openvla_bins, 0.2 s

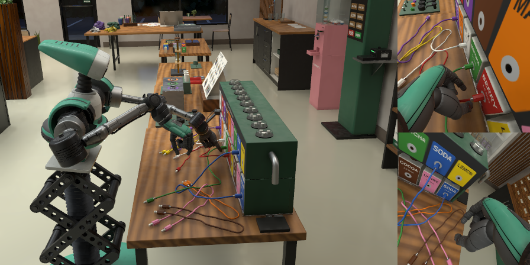R -59 72 1530, 3 94 35, 99 2 -14, 14, tips 15 27 124, 15 67 125, 6 43 74, -10 40 66, -22 39 60. L 99 78 1987, 56 80 20, 14 15 -98, 14, tips 15 -27 124, 15 -68 125, 6 -44 74, -10 -40 66, -22 -40 59. Base. Camera 875, -2 -93 -36

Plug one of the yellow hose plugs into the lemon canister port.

128 128 128 128 128 128 37 128 128 128 128 128 128 128 128 128 128 128 128 128 128 128 112 118 131 131 153 138 37 128 128 128 128 128 128 128 128 128 128 128 128 128 128 128 128 128 128
